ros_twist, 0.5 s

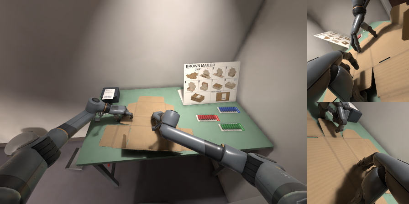R 567 -30 17, 4 1 -100, 92 39 4, 96, tips 17 -12 121, 29 106 123, 6 107 125, -18 107 121. L 615 176 16, 6 -31 -95, -18 93 -32, 35, tips 18 -11 113, 27 -82 114, 6 -44 75, -13 -40 67. Base. Head -1 45. Camera 128 -1 654, 71 -1 -70, -1 -100 0

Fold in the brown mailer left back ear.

right_twist: {linear: {x: 0.000, y: 0.000, z: 0.000}, angular: {x: 0.00, y: 0.00, z: 0.00}}
right_gripper: {position: 0.096}
right_thumb: {thumb_x: 0.000, thumb_y: 0.000, thumb_z: 0.000}
right_index: {index_x: 0.000, index_y: 0.000, index_z: 0.000}
right_middle: {middle_x: 0.000, middle_y: 0.000, middle_z: 0.000}
right_ring: {ring_x: 0.000, ring_y: 0.000, ring_z: 0.000}
left_twist: {linear: {x: -0.005, y: -0.072, z: 0.087}, angular: {x: -0.09, y: -0.01, z: 0.00}}
left_gripper: {position: 0.035}
left_thumb: {thumb_x: 0.000, thumb_y: 0.000, thumb_z: 0.000}
left_index: {index_x: 0.000, index_y: 0.000, index_z: 0.000}
left_middle: {middle_x: 0.000, middle_y: 0.000, middle_z: 0.000}
left_ring: {ring_x: 0.000, ring_y: 0.000, ring_z: 0.000}
cmd_vel: {linear: {x: 0.000, y: 0.000}, angular: {z: 0.002}}
head: {pan: 0.00, tilt: 0.00}
